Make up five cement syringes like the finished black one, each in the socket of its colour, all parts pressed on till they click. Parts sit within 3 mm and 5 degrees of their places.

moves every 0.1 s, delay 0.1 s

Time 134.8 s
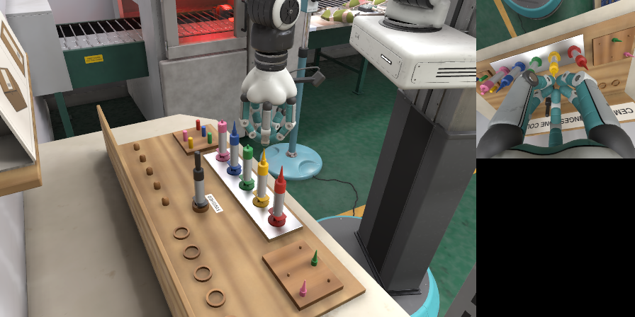C534 R516594409500600500434500425016t500484646i516495645m510513646r492512645l486496645e568455450

R525499455501493500500t500498501
R525507454500493500500
R525514456499493499500
R524518458499493499500m500501500
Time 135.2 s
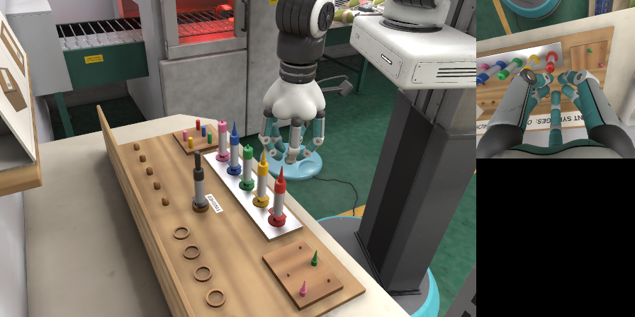C534 R526595389500600501442501419023t500480647i518494646m511515646r489516646l482494646e572456442

R522524461499493500500
R521529463499494500500
R519535468499494500500
R516539474499493500500
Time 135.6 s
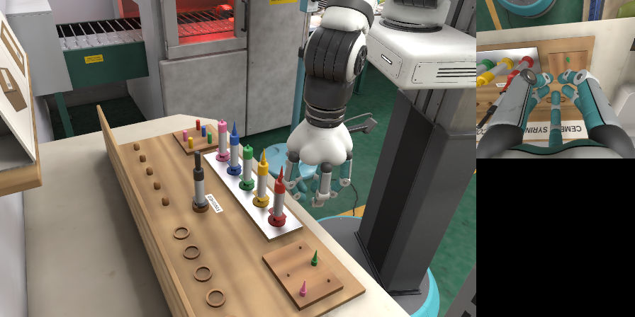C534 R536606372500600501450501413023t500480647i518494646m511516646r489516647l482494646e572464429

R511540483499495500500
R506536490499497500500
R503525496
R501514500
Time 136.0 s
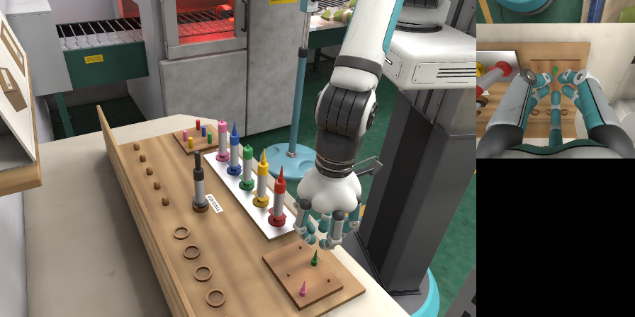C534 R539623365500600501456501410023t500480647i518494646m511516646r489516647l482494646e570476418

R501506501
hold
hold
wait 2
R500506502
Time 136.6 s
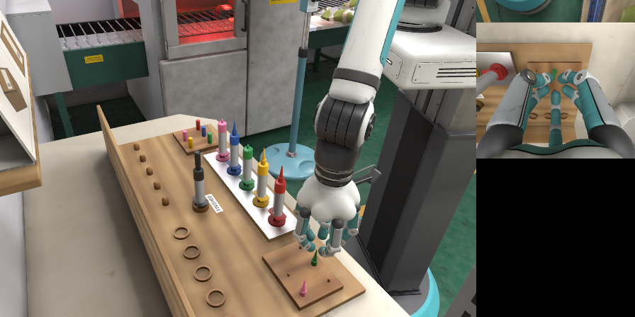C534 R540625365500600500456500410023t500480647i518494646m511516646r489516647l482494646e569479416

R499515503
R499523503
R500525502
R501519501
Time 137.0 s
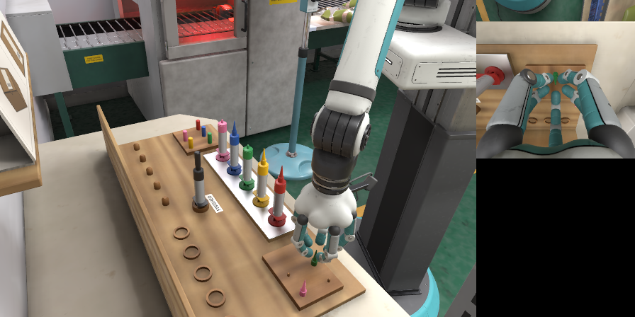C534 R539631365500600500456500410023t500480647i518494646m511516646r489516647l482494646e568483414

R501510501
R501503501
hold
hold
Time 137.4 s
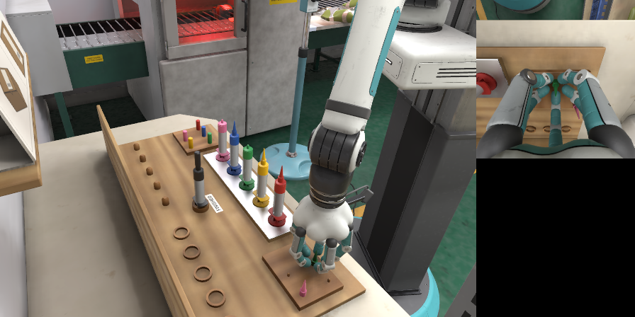C534 R539637365500600500456500410023t500480647i518494646m511516646r489516647l482494646e566487412

R500499501t500502500i500500501m500499501r501498500l501500500
R500500501t500505500i496501501m498497501r503496500l504501500
Rt500505500m498496500
R501500500t500505500i495502500m496495500r503496500l505501500
Rt500505500i494502500m496495500r503495500l505502500
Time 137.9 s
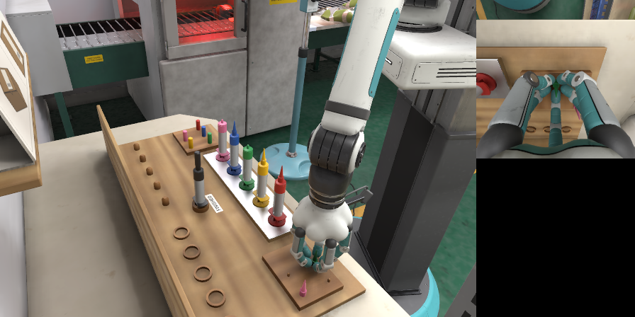C534 R539638365500600500456500410016t500485647i516495647m510513647r491513647l484495647e566488412

R501500501t500505500i494502500m497496500l505502500
Rt500506500i494502500m496495500r503495500l505502500
Rt500500499i498500499m499499499r501499499l506502500
R501498501t500504497i493502496m496494496r504495496l505501497
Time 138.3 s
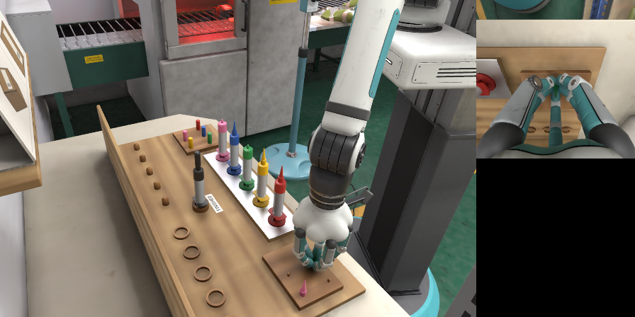C534 R539638365500600500456500410009t500488648i512496649m508511649r493510648l488496648e566488412

R501498501t500509494i486504491m492489491r508489491l511504492
R501495501t500514492i480507487m488484488r511484488l517506487
R500490501t500514492i480507486m488484487r512484488l518506487
R501482501t500511494i484505490m491488491r509487491l514504491
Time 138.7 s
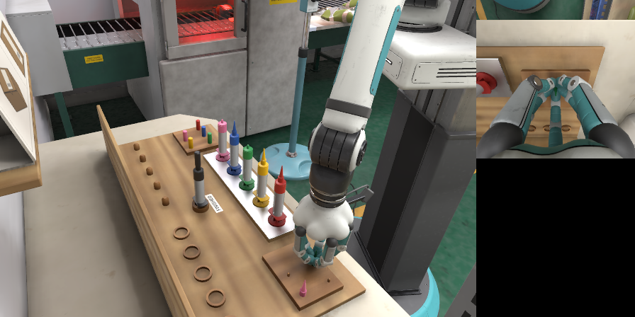C534 R539636365500600500456500410002t500491646i508497646m505507645r495507645l491497645e567487412

R501472502t500511493i484506489m491487490r510487490l515505490
R499459504t500512493
R497451508i483506489
R494449515
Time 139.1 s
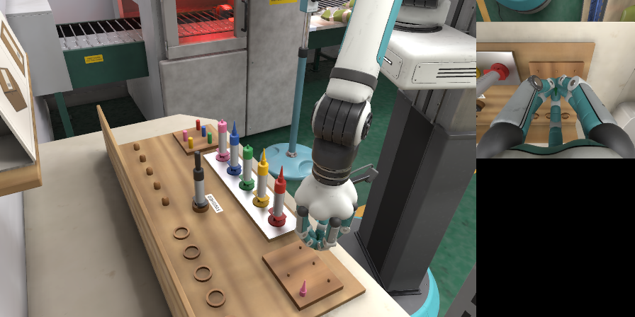C534 R538623366500600500456500410002t500491646i509497646m505507646r495507646l491497645e569479416

R490452522
R485458530
R482464536
R480470541501500500500
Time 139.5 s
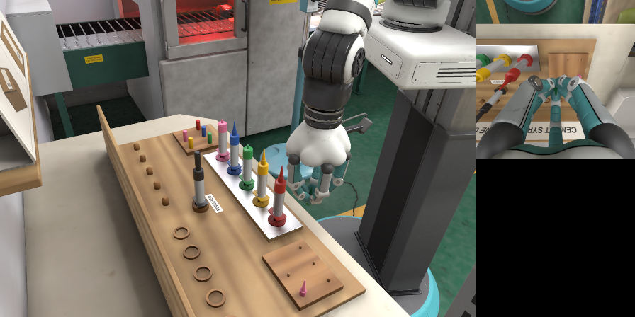C534 R533604376500600500456500410002t500491646i508497646m505507646r495507646l491497645e572465429

R478475543
R477481545
R477485547
R476490548
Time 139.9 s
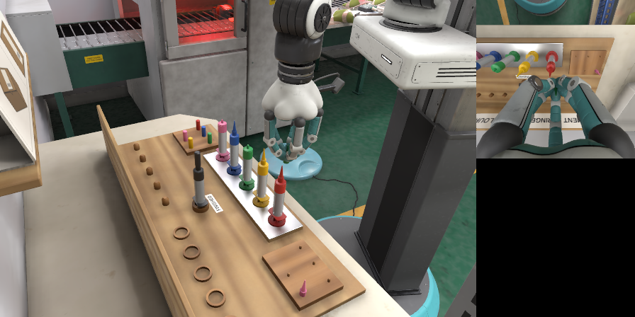C534 R523594395500600500456500410002t500491646i508497646m505507646r495507646l491497645e572456443

R476494548
R476499548
R476503547
R481509540
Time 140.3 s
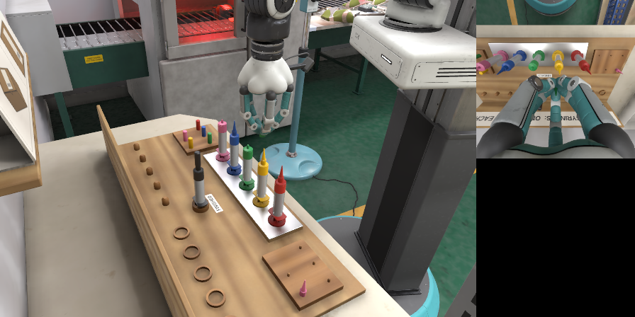C534 R513592415500600500456500410002t500491646i508497646m505507646r495507646l491497645e569453453

R486513530
R492513518l515504490
R497510509
R500505503
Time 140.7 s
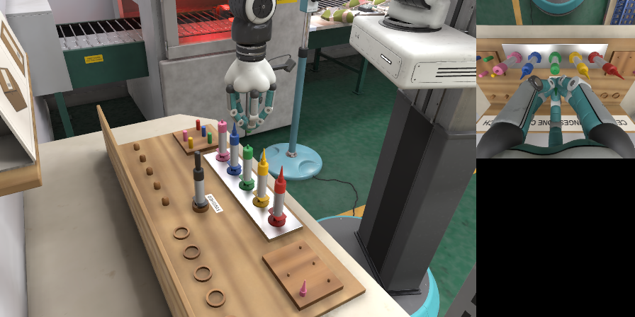C534 R507598426501600500456500410002t500491646i508497646m505507646r495507646l491497645e564455456

hold
hold
R501499501
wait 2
R501506501
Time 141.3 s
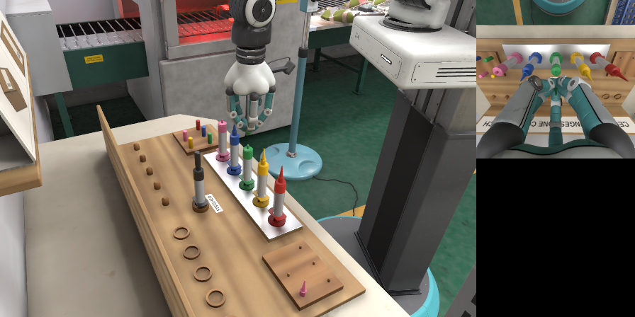C534 R507599426500600500456500410002t500491646i508497646m505507646r495507646l492497645e563456456

R502512501t500512492r509486489
R502514501
R501511501
R501508501
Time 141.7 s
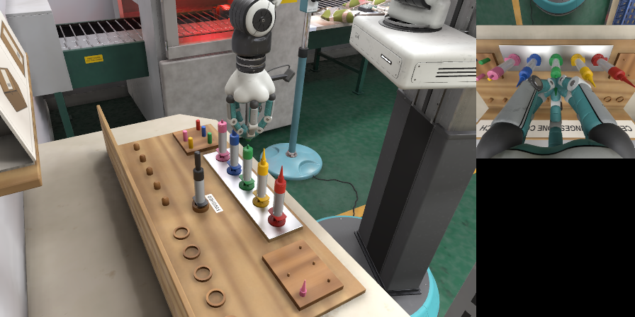C534 R507604426500600500456500410002t500491646i508497646m505507646r495507646l492497645e560458454

R501505501m492487491r509486490
R501504501
R501504501
R501504501
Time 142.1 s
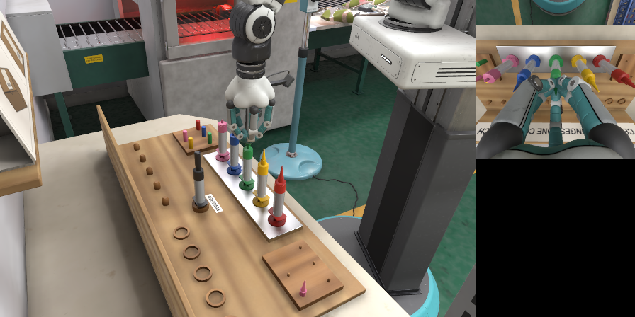C534 R507606426500600500456500410002t500491646i508497646m505507646r495507646l492497645e558459453

R501503501
hold
R501502502
hold
hold
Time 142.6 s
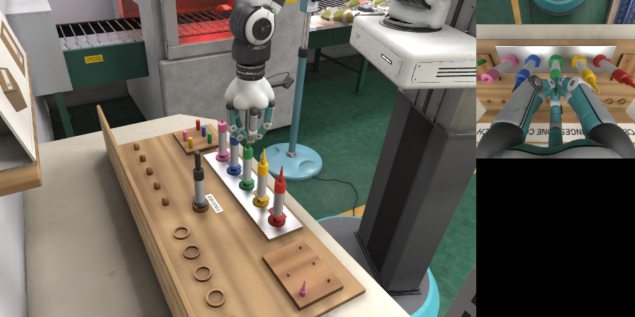C534 R507607426500600500456500410002t500491646i508497646m505507646r495507646l492497645e558460453

R502506502
R502511502
R502514502
R503517502t500512493i483506488m490486489r510486489l515505490
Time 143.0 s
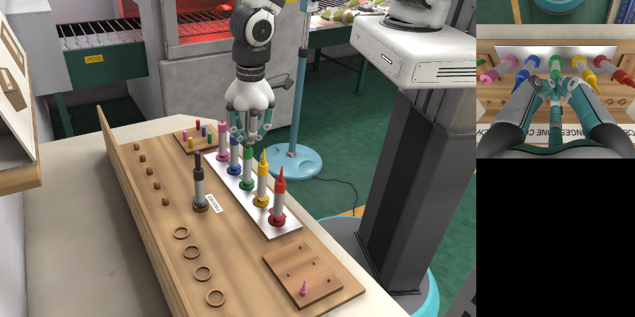C534 R507608426500600500456500410002t500491646i508497646m505507646r495507645l492497645e557460453

R503514502
hold
hold
R502508502t500506496i492503495m495493495r505493495l508503495
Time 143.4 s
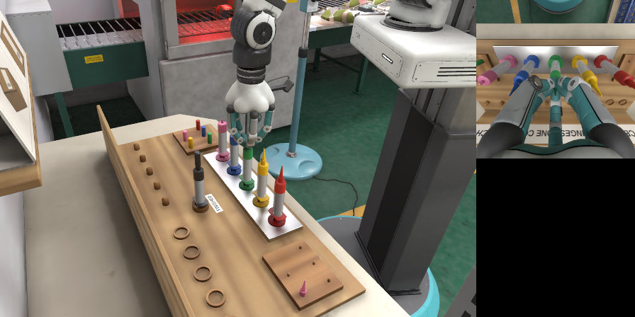C534 R507609426499600500456499410002t500491646i507498645m505507646r494506645l492497645e556461452

R501503502t500500499i500501500m500499500r501500500l501500500
R501501501t500499500i501500500m500501500r500501500l499500500
R501498501
R501489501t500499500i500500499m501501499r500500499l500500499
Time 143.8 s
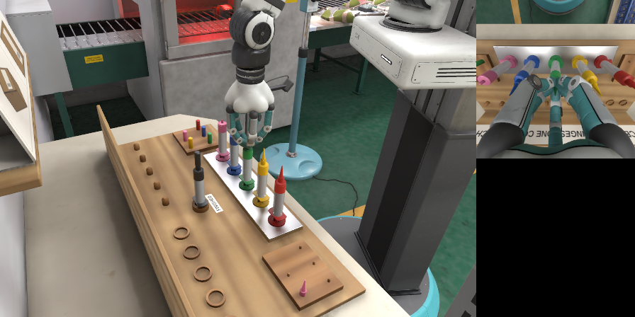C534 R507609426500600500456500410004t500489646i509497646m506508646r494508646l490496646e557461452

R501478501i500500499r500501499l500500499
R502463499t500495500i504499500m503504500r498504500l496498500
R504456495t500492500i508497501m504507501r496507501l492497501
R508464478i508497501m504506501r496506501l493498501
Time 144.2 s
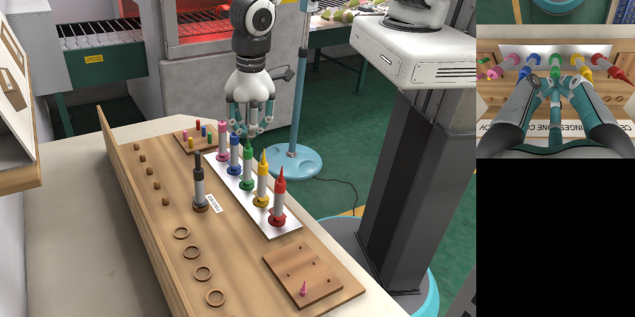C534 R507600426500600500456500410009t500487646i510497645m507510646r493509645l489496645e562457455

R513479461r497505501l495499501
R516494450l497500501
R517503449m501501500
R517508450
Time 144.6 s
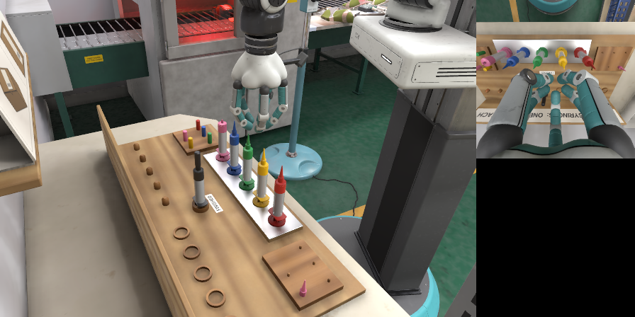C534 R512590411500600501456501410022t500481646i518494646m511516647r489515646l482494646e569454452

R517511450
R517514451
R516516451i501500500
R516518452
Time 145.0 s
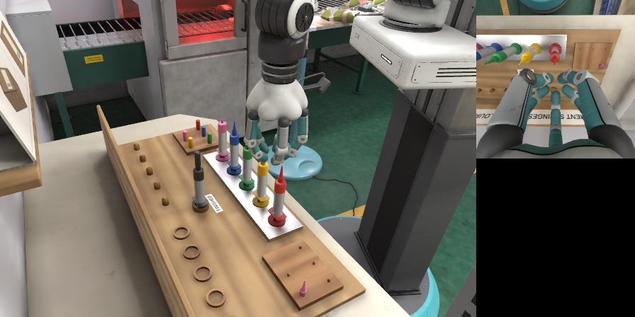C534 R519595389500600501456501410023t500481646i518494646m511516646r489516647l482494647e568459440

R516520453
R516522454
R515525455
R514529458
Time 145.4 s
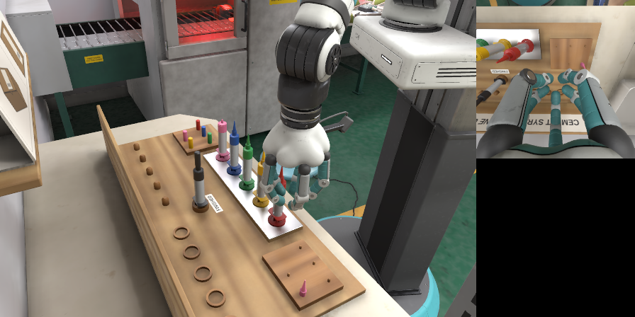C534 R525604368500600501456501410023t500481646i519494646m511516646r489516647l482494647e568469426

R513532461
R511533470
R508531479
R504523490
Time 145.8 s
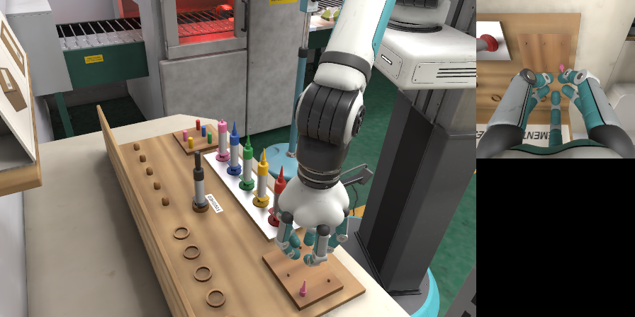C534 R530618351500600501456501410023t500481646i519494646m511516646r489516647l482494647e568484414

R502514496
R501506500
hold
hold
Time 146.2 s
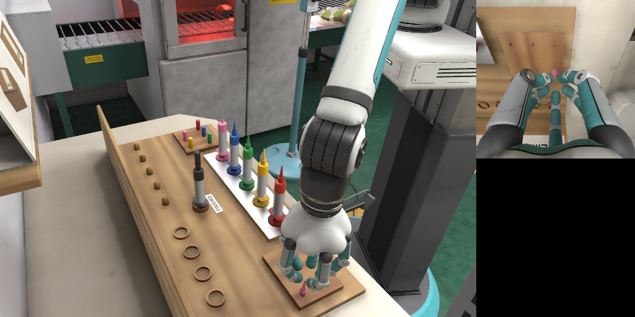C534 R531625348500600501456501410023t500481646i519494646m511516646r489516647l482494647e567490410

hold
hold
R501506502
R500515503
R500522503499500500500
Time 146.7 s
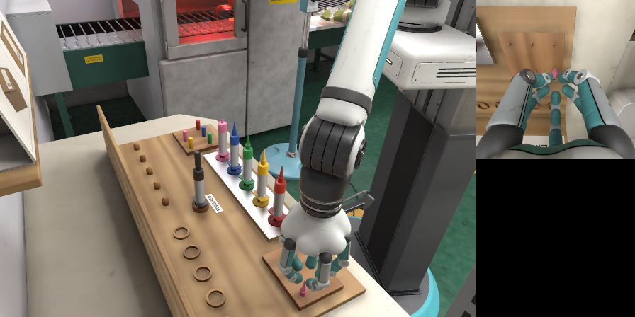C534 R531626348500600500456500410023t500481646i519494646m511516646r489516647l482494647e567490410

R500525502
R501519502
R501510501
R501503501
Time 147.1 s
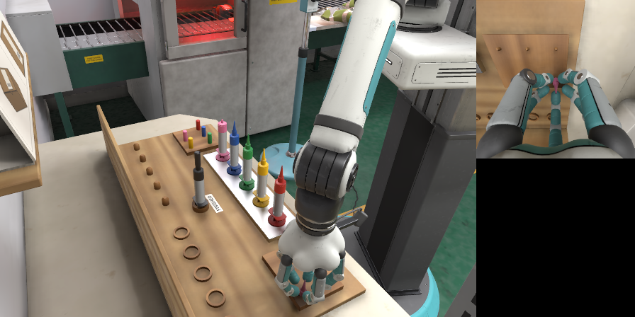C534 R531636349500600500456500410023t500481646i519494646m511516646r489516647l482494647e565497408

hold
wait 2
Rt500503500i498501500m498497500r502497500l503501500
R501500501t500504500i496501500m497496500r503496500l505501500
Rt500504500r503496500
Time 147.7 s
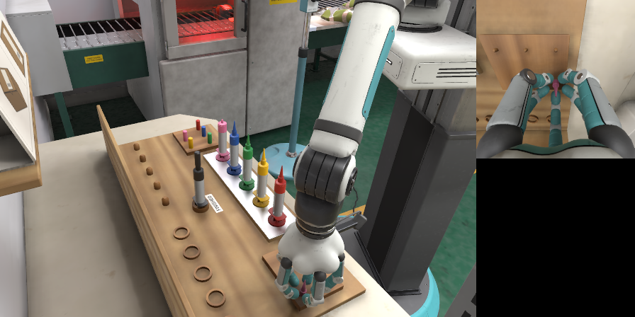C534 R531637349500600500456500410023t500481646i519494646m511516647r489516647l482494647e565498407

Rt500504500i496501500m497496500r503495500l505502500
R500499500t500504500i496501500m497496500r503495500l505502500
Rt500504500i496501500m497496500r503495500l505502500
R501499501t500505500i496502500m497495499r504495499l506502499
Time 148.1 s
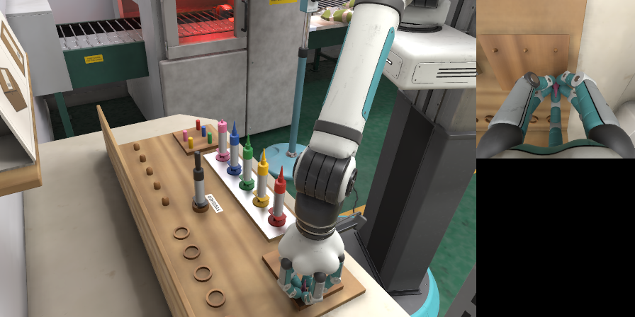C534 R531638348500600500456500410011t500486646i515495646m508511647r492511647l487496647e565498407

Rt500499500i495502500m500499499r501499499l502501499
Rt500503498i495502497m496495496r504494496l506502496
R501498501t500508495i489503493m492489492r508488492l513504492
R501495501t500513492i483505488m488484488r512483487l519506488
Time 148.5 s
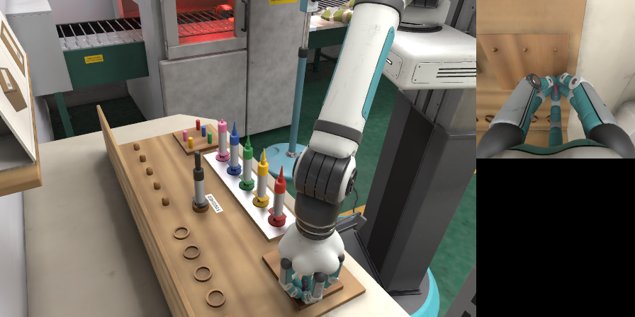C534 R531638348500600500456500410009t500487647i512496648m507510647r493509648l489496647e565498407

R501491502i484505489m490486490
R501482502t500509495i488504492m493490493r508490492l512505492
R500472503t500509495i487504492m492489492r508489491l513505491
R495466515t500510495i487504492m492489492r508488491l514506491
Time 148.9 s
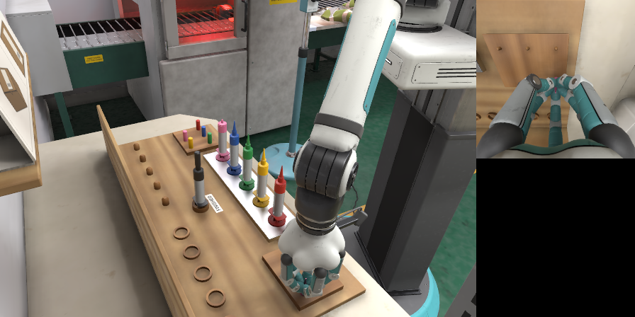C534 R531634349500600500456500410001t500490645i509497645m505507645r496506646l493497645e565495408

R488467529t500508495i489503493m493491493r507489492l512505492
R480471539t500506496i491502495m494493495r505492494l509504494
R475476542t500508495i490503493m494491493r506490492l511505492
R472480543t500507496i491502495m495493495r505491494l510504494
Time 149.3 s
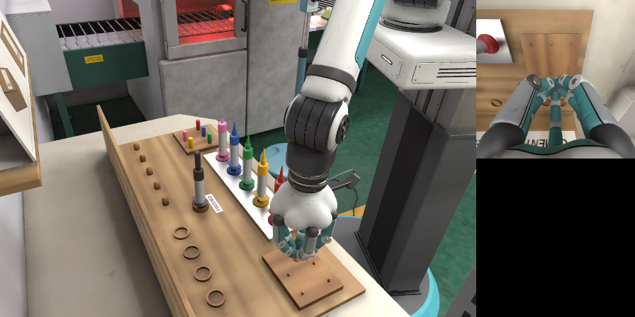C534 R526621359500600499456499410001t500490645i509497645m505507645r496506646l492497646e564482417

R471482542
R471482542i490502494m494492494r506491493l510505493
R471482543
R472483544i491502494m495493495r505491494
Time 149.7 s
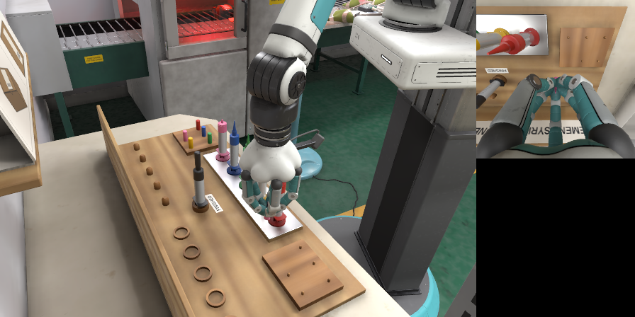C534 R513613377500600499456499410001t500490645i509497645m505507645r495506646l492497646e560474428

R474484545l509505494
R477485547t500508495i489503493m494491494r506490493l511505493
R481485549t500507496i491502495m495493495r505491494l509505494
R485486551
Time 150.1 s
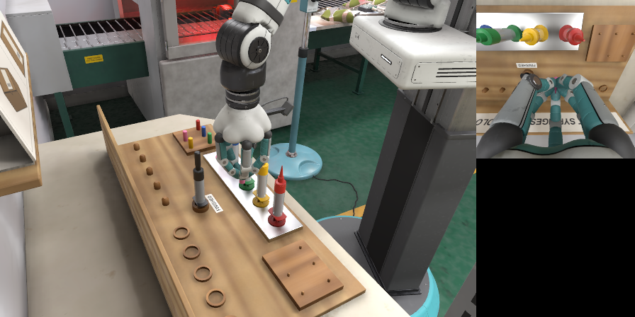C534 R502606396500600499456499410001t500490645i509497645m505507645r495506646l493497645e556468439

R489486552t500508496i489502494m494491494r506490493l511505493
R493487553t500507496i490502494m494492495r507490493
R495488553i491502494m495493495r507491493l509504494
R497489553
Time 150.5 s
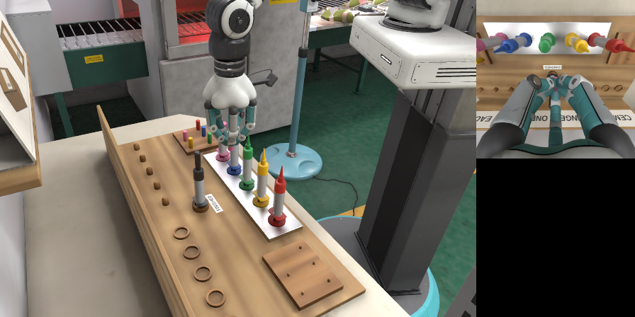C534 R496601418500600499456499410001t500490645i509497645m505507645r496506646l492497646e556462451

R497490554t500508495i489502494m493492494r508489492l511505493
R495492554t500507496i491502495m494493495r507490493l509504494
R493494553t500508495i489502494m493492494r508489491l511505493
R493498546t500509494i488503492m492490492r509487489l512505491
